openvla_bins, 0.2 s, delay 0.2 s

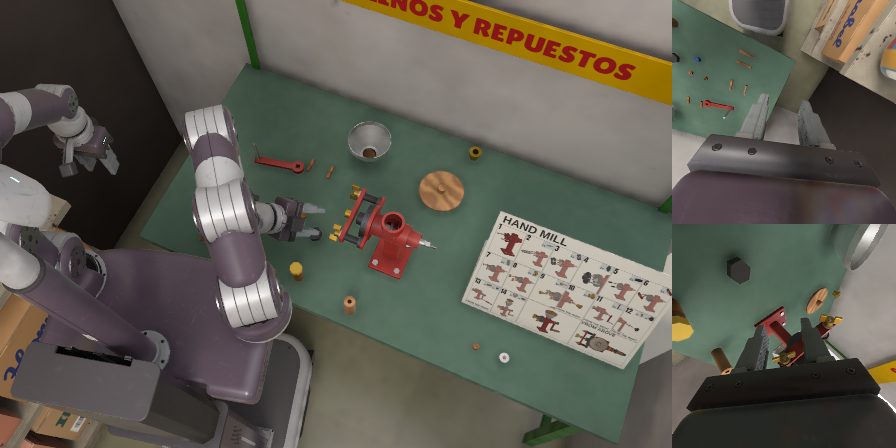R -51 -9 1496, 68 3 73, 25 -95 -20, 46. L -501 -127 1319, 4 41 91, -98 -15 11, 42. Base. Camera 1515, -4 -41 -91

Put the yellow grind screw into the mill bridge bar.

125 134 131 116 87 125 125 128 128 128 128 128 128 114 128 128 128
